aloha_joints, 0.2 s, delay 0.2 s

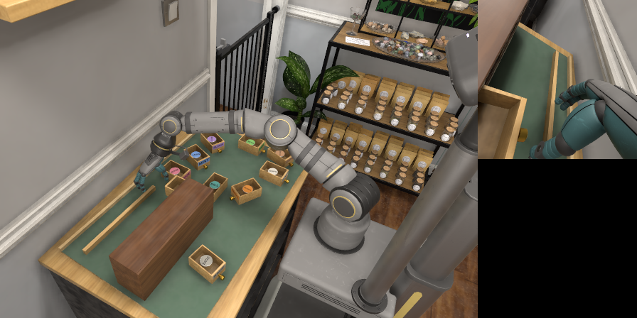R joints 18 68 56 50 -31 58 -44, 634 117 117, -7 -10 -99, 52 85 -12, 66, tips 13 0 105, 17 79 105, 4 79 105. Torso joints 481. Base. Camera 102 704 939, 29 -68 -68, -89 -45 7
[0.320, 1.187, 0.985, 0.872, -0.533, 1.019, -0.764, 0.83, 0.013, 0.000, 0.105, 0.017, 0.079, 0.105, 0.004, 0.079, 0.105, 0.481, 0.000, 0.000, 0.000]

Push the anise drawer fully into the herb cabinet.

[0.338, 1.140, 0.969, 0.991, -0.531, 0.956, -0.678, 0.83, 0.012, 0.000, 0.105, 0.017, 0.079, 0.105, 0.004, 0.078, 0.105, 0.481, 0.000, 0.000, 0.000]
